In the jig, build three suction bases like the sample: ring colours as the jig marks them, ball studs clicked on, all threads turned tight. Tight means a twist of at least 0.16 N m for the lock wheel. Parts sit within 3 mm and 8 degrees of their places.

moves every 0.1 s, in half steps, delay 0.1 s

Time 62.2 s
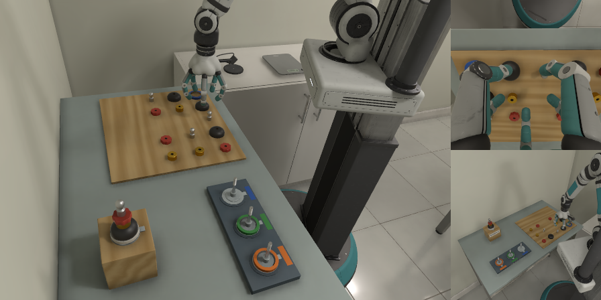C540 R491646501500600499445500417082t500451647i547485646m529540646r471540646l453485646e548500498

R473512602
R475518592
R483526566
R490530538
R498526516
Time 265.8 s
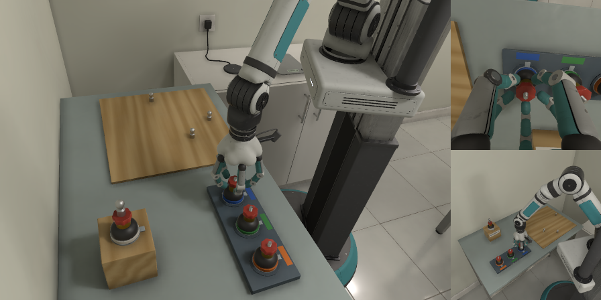C540 R519648396500600500471500404043t500470647i528491647m517524647r482524646l472491647e560507446

R502498502500396500500
R502498502500396500500
R502498502500396500500
R502498502500396500500
R502496502498396500500
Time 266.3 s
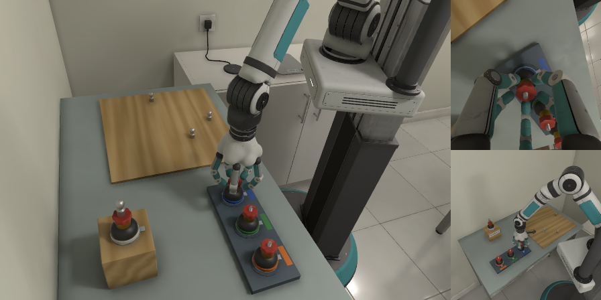C540 R519648396500600500562500422043t500470647i528491647m517524647r482524646l472491647e560507446

R502496502498396500500
R500498502500396502500
R500498502500394502500
R502498502500394500500
R502498502500396500500
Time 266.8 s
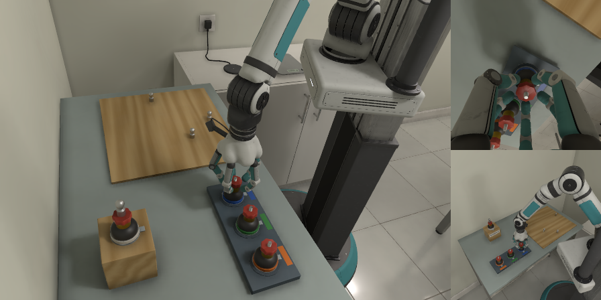C540 R519648396500600500600500508043t500470647i528491647m517524647r482524646l472491647e560507446

R502498502500412500500
R502498502500432500500
R502498502500454500500
R502496502500472500500
R502496502500486500500
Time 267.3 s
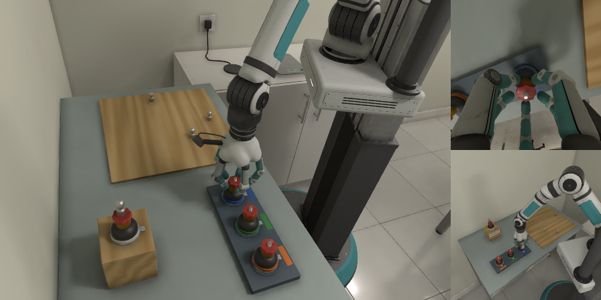C540 R519648396500600500580500561043t500470647i528491647m517524647r482524646l472491647e560507446

hold
hold
R502498502498504500500t500503500i498501500m498498500r501499500l503501500
R502498502498506500500t500505500i495502500m497496500r503497500l506502500
R502498502500506500500t500505500m497496500
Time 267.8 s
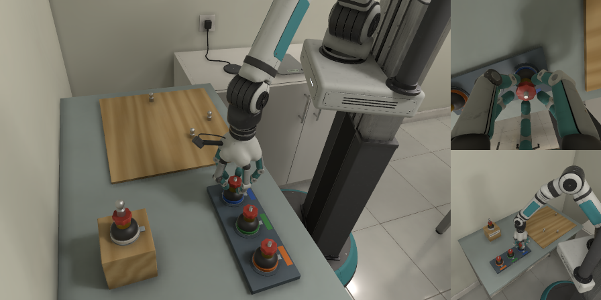C540 R519648396500600500580500561040t500473647i527491647m516523647r483523646l473491647e560506446

R502498502500510500500t500505500i495501500m497495500r503497500l506502499
R502498502500520500500t500505500i495501500m497495500r503496500l506502499
R502498502500536500500t500501500i499500500m497495500l506502500
R502500502500564500500m499499499r501498500l500500499
R502502502500592500500t500505498i494503497m495495497r502496498l506501497
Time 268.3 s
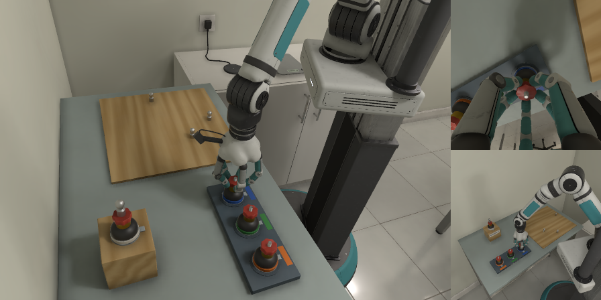C540 R519648396500600500594500534032t500476647i524492647m514519648r486520647l478493648e560506446

R502504502500604500500t500509496i488505494m492491494r505492495l510503494
R502502502500608500500t500512494i485506492m490488492r507489493l515504492
R502502502500608500500t500510495
R502502502500608500500l514503493
R502500502500608500500i487506494
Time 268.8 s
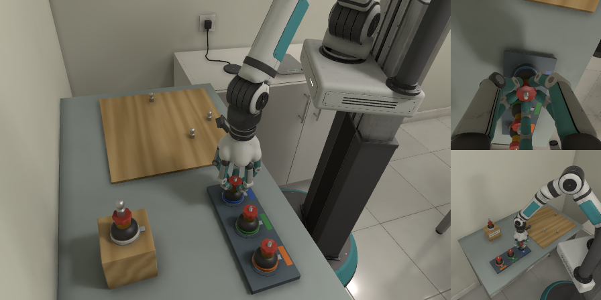C540 R519649396500600500581500441029t500478646i522492646m513518646r486519646l479494646e560507446

R502500502500606500500
R502500502500606500500
R502500500500608500500
R502500500500608500500
R502500502500608500500
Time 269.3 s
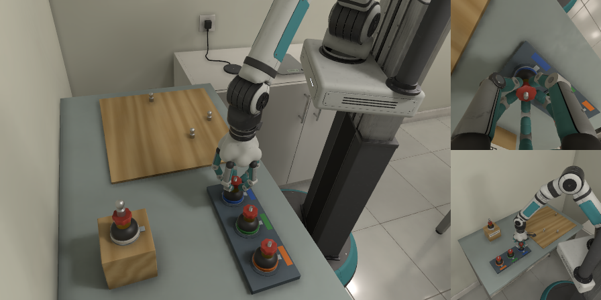C540 R519649396500600500494500400029t500478646i522492646m513518646r486518646l479494646e560507446

R502500502500608500500
R502500500500608500500r508491494l514502493
R502500500500606500500
R502500502500606500500
R502502502500608500500
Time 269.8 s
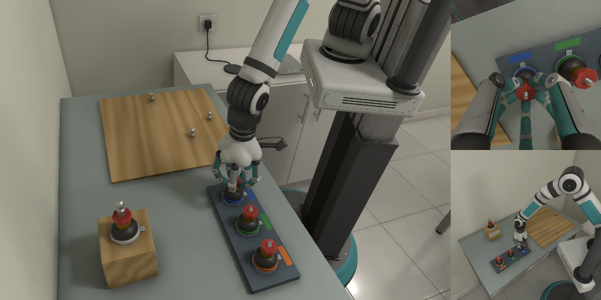C540 R519649396500600501413501450029t500478646i522492646m513518646r486519646l479494646e560507446

R502502502500608500500
R502500502500608502500
R502500500500608502500
R502500500498608500500
R500500502498608500500
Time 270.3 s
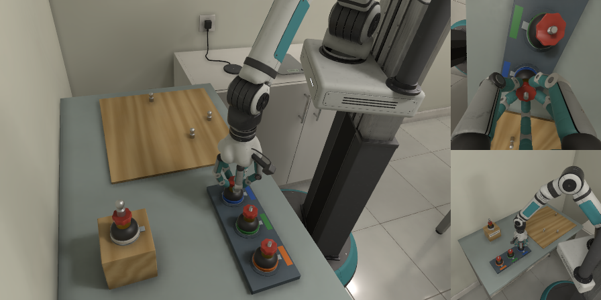C540 R519649396500600500411500546029t500478646i522492646m513518646r486519646l479494646e560507446

R500502502500608500500l514501494
R502500502500606500500
R502500502500606500500
R502500502500608500500
R502500502500608500500
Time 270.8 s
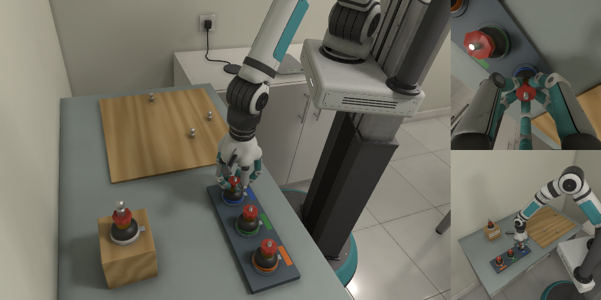C540 R519649396500600500490500600029t500478646i522492646m513518646r486519646l479493646e560507446

R502500502500594500500
R502500502500576500500
R502500502500550500500
hold
Ri487507493r509491494l515501493
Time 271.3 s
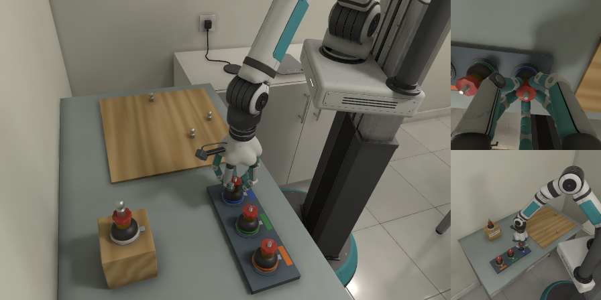C540 R519649396500600500547500588029t500478646i522492646m513518646r486519646l479493646e560507446

hold
Rt500509496i488506494m492489494r508492495l513501494
Rt500504498i495503497m496495497r504496498l506500497
R502500502500496500500t500499500i500499500m500500501r499500500l499500500
R502500502500494500500m500501500
R502500502500492500500t500499500i501500500m500501500r500501500l499500500
R502500502500492500500i501500500m501501499r500501500
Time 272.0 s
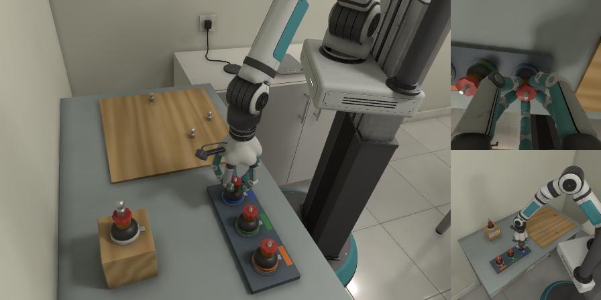C540 R519649396500600500544500590033t500476647i523492647m514520647r485520646l477493646e560507446

R502500502500492500500t500498500i502500500r499502500l498499500
R502500502500476500500t500495500i505499500m504504500r497505500l495498500
R502500502500450500500t500494500
R502498502500426500500t500496500i503499500
R502496502500408500500m501502500r500501500
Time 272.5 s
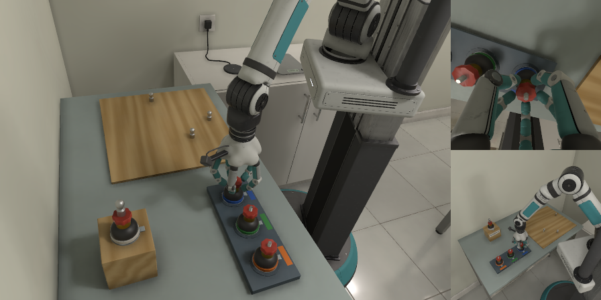C540 R519649396501600500510500599043t500470647i528491647m517523647r482524646l473491646e560507446

R500496502498398500500
R500498502498396500500
R502498502500396500500
R502498502500396500500
R502498500500396500500
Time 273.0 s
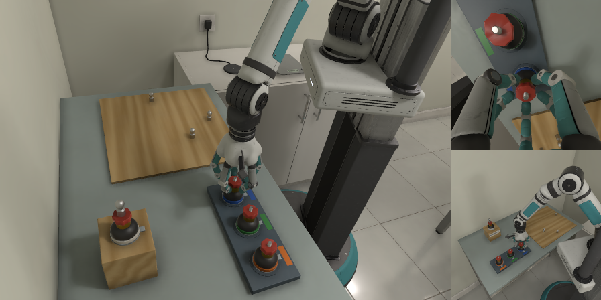C540 R519649396500600500425500566044t500470647i528491647m518524647r483524646l472491646e560507446

R502498502500396500500
R502498502500396500500
R502498502498396500500
R502498502498396500500
R502496502500396500500
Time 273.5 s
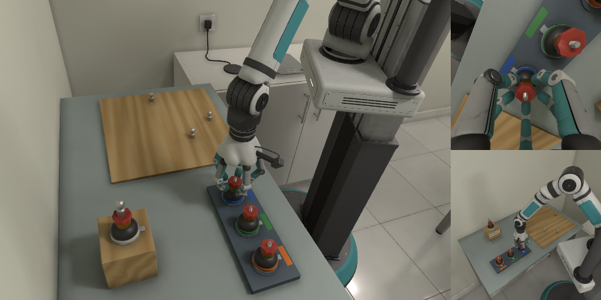C540 R519649396500600500403500476044t500470647i528491647m518524647r483524646l472491646e560507446

R502496502500396500500
R502498502500396500500
R500498502500396500500
R502498502500396500500
R502498502500396500500
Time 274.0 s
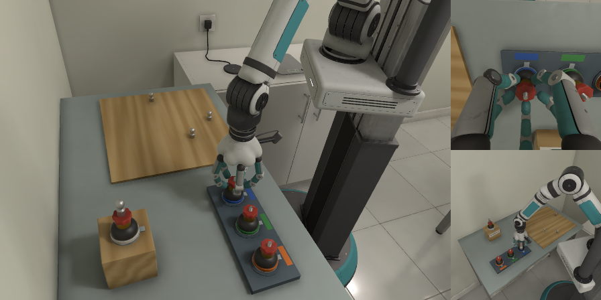C540 R519649396500600500465500406044t500470647i528491647m518524647r483524646l472491646e560507446

R502498502500396502500
R502498502500396500500
R502498502500396500500
R500498502500396500500
R502496502500396500500
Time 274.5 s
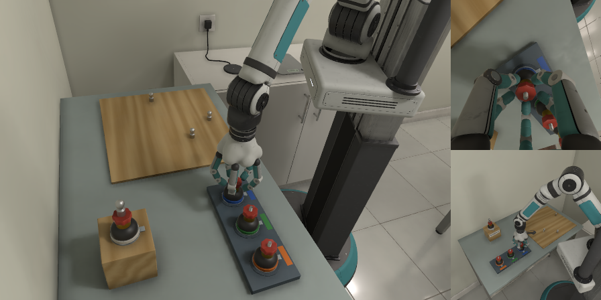C540 R519649396500600500557500418044t500470647i528491647m518524647r483524646l472491646e560507446

R502496502500396500500
R502498502498396500500
R502498502498396500500
R502498502500396500500
R502498502500396500500
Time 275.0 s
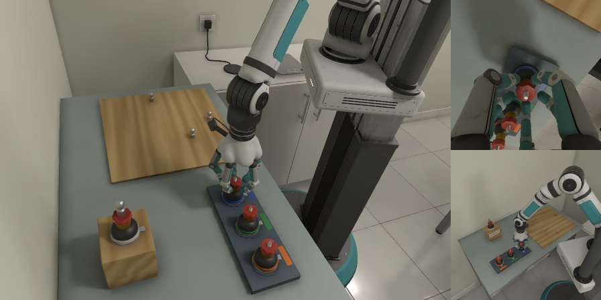C540 R519649396500600500600500501044t500470647i528491647m518524647r483524646l472491646e560507446

R502498502500406500500
R502496502500424500500
R502496502500446500500
R502498502498468500500
R502498502498484500500
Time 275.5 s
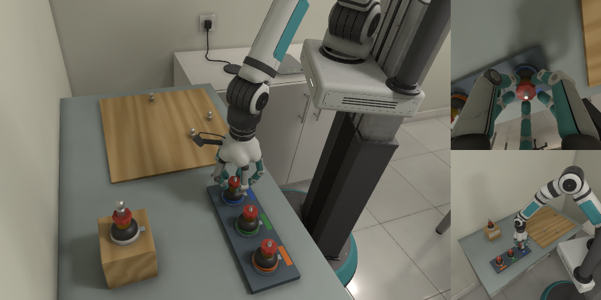C540 R519649396500600500581500559044t500470647i528491647m518524647r483524646l472491646e560507446

R502498502500494502500
hold
R502498502500500500500
hold
hold
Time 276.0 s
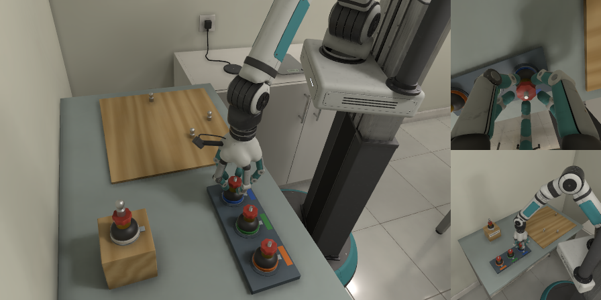C540 R519648396500600500579500561044t500470647i528491647m518524647r483524646l472491646e560507446

R502498502500502500500t500503500i497501500m498497500r501498500l503501500
R502498502500506500500t500505500i495502500m497496500r502497500l504501500
R502498502500508500500t500505500m497496500l504501500
R502498502500510500500t500505500i495502500m497496500r502497501l505502500
R502498502500520500500t500505500i495502500m497496500r502497501l504502500
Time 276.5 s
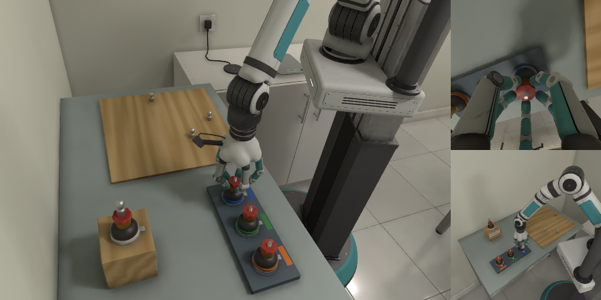C540 R519648396500600500582500557035t500475647i523492647m515520647r484522646l476492647e560507446

R502498502500536500500t500501500i495502500m498498500r502496500l505502500
R502500502500564500500t500499500i500500499m499500500r503495500l505501500
R502502502500592500500t500499499m499500499r502497500l501500500
R502502502500604500500t500506497i493503496m495494496r503496497l505501497
R502502502500608500500t500511496i487505494m492489494r505492495l510503494
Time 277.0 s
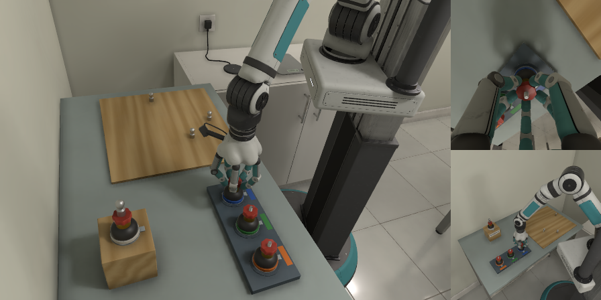C540 R519649396500600500600500495032t500475647i523491647m514520647r487519647l479493647e560507446

R502502502500608500500t500513495i483507493m491486493r507489493l514504493
R502500502500608500500r507488493
R502500502500606500500
R502500502500606500500m493487493l514503493
R502500502500608500500
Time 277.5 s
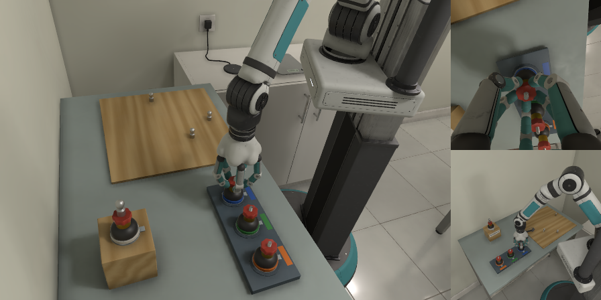C540 R519649396500600500551500414030t500477647i521492647m513519647r487519646l479494646e560507446

R502500500500608500500
R504500500500608500500
R502500500500608500500
R502502500500608500500
R502502502500606502500m494486493
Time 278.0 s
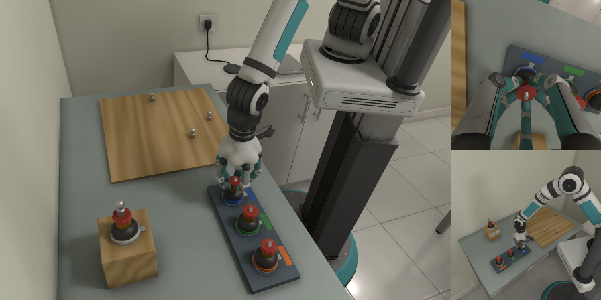C540 R519649396500600501455501411030t500477647i521492647m513519647r487519646l479494646e560507446

R502500500500606502500
R502500500498608500500
R502502502498608500500
R502502502500608500500
R502500500500608500500
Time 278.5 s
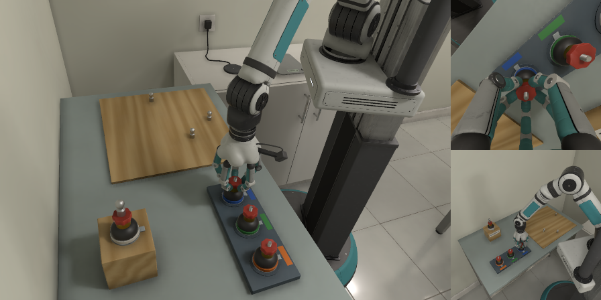C540 R519649396500600500401500489030t500477647i521492647m513519647r487519646l479494646e560507446

R502500500500608500500i486507492m495486493r506488494
R502502502500602500500
R502502502500582502500
R502500500500560502500
R502500500500548500500
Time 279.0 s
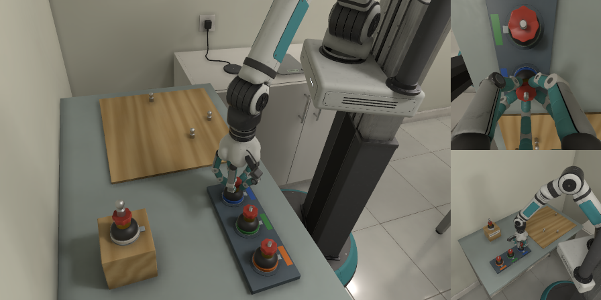C540 R519649396500600500424500565030t500477647i521492647m513519647r487519646l479494646e560507446

R500500502500544500500
R500500502500544500500
R502500500500546500500
R502500502500546500500
R500500502500546500500i486509493r504486494l515501493
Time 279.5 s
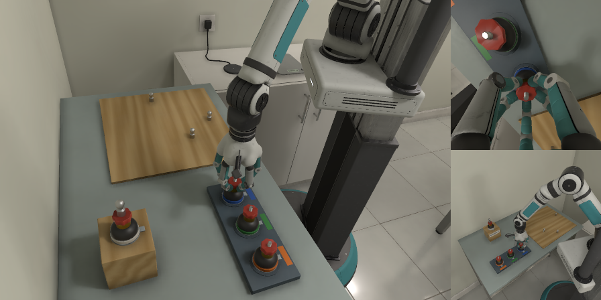C540 R519649396500600500457500590030t500477647i520491647m515517647r488520646l479495646e560507446

R500500500500546500500
R502500500500546500500i487512493r502485493l515498493
R502500500500546502500i488513493m492489494r502484493l516497493
R502500500500544502500
R500500500498534500500i488515492m490490494r501483493l516496493
